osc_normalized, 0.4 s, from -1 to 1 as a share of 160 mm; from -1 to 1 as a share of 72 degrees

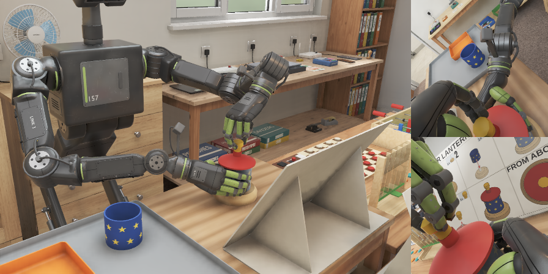R 561 159 870, 0 95 -33, 100 0 1, 77, tips 17 1 125, 22 93 125, 4 93 125, -12 92 121, -26 92 108. L 560 163 965, 0 0 -100, -4 100 0, 24, tips 15 -26 125, 24 -65 126, 6 -66 126, -10 -40 66, -21 -39 60. Base. Camera 1316 -549 1373, -73 58 -36, 61 79 3

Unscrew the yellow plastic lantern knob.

[-0.002, 0.001, -0.004, 0.000, 0.000, 0.000, -0.30, 0.000, 0.000, 0.000, 0.000, 0.000, 0.000, 0.000, 0.000, 0.000, 0.000, 0.000, 0.000, 0.000, 0.000, 0.000, 0.002, 0.001, 0.001, 0.000, 0.001, 0.064, 0.86, 0.018, -0.142, -0.063, -0.010, 0.043, -0.027, 0.000, 0.042, -0.033, 0.000, -0.003, -0.015, 0.004, 0.002, -0.020, 0.000, 0.000, 0.000]
